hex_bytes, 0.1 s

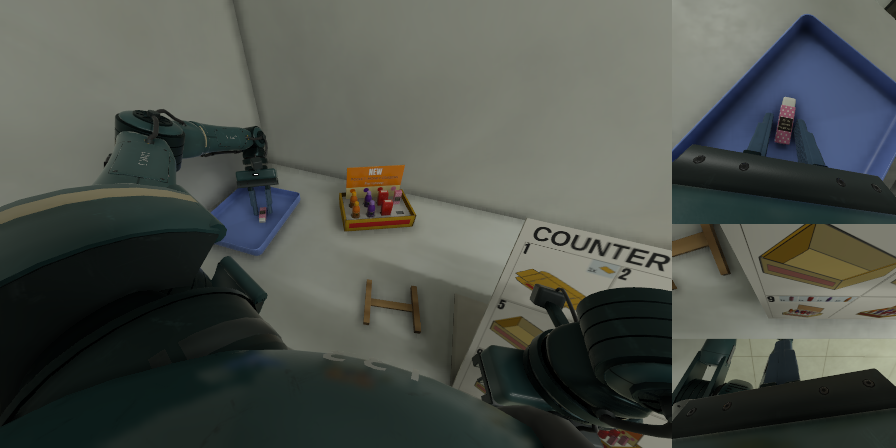R 211 370 50, 0 100 -1, 99 0 -16, 0. L -223 442 523, 9 84 -53, -99 1 -16, 31. Base. Head 42 44. Camera 461, 0 69 72, 100 0 0

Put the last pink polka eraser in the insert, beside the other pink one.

800800800800800800FF6800800800800800800E7E800800800800800
